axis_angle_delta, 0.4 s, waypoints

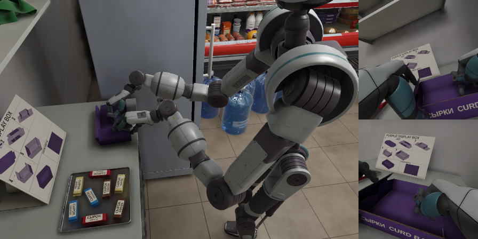R 776 -150 17, -6 45 -89, 92 36 13, 0, tips 50 99 105, 29 69 155, 8 43 95. L 695 -30 70, 60 4 -80, -69 -47 -55, 54, tips 22 -5 154, 21 -106 155, 8 -54 93. Base. Camera 276 881 948, 12 -75 -65, -99 -15 -1

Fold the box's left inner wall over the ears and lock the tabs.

right position: 0.0 0.1 -1.9; rotation: -0.54 0.81 -0.24 1.8; thumb: -0.3 0.1 -0.1; index: 0.2 0.9 0.1; middle: 0.0 0.0 0.0
left position: -0.1 0.8 -0.4; rotation: -0.11 -0.15 0.98 4.9; gripper: 3.7; thumb: -0.1 -0.7 0.0; index: 0.1 0.3 0.0; middle: 0.0 0.0 -0.6
base: 0.0 0.0 0.0
